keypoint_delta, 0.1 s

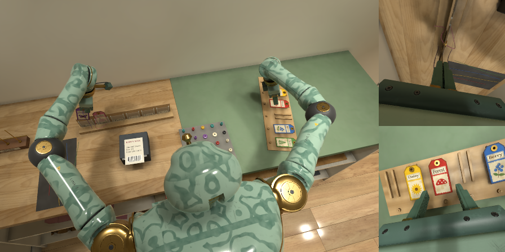R 435 894 694, 41 91 -2, -5 0 -100, 59. L -406 814 553, -27 96 -1, 21 5 -98, 1. Base. Camera 964, 2 86 51, 100 -2 0

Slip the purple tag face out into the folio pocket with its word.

R500500500 L502506501500501504502501496 B500500500
